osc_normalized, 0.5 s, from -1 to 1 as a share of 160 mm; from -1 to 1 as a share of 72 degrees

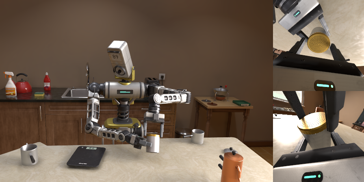R 590 124 83, 69 72 1, 65 -63 43, 73. L 560 128 134, 49 -10 -87, -3 99 -13, 85. Base. Camera 1779 -145 661, -97 13 -22, 13 99 4

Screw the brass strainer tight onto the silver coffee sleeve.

[0.000, 0.000, 0.000, 0.002, -0.002, 0.000, -0.14, 0.000, 0.000, 0.000, -0.001, 0.000, 0.002, 0.34, 0.000, 0.000, 0.000]
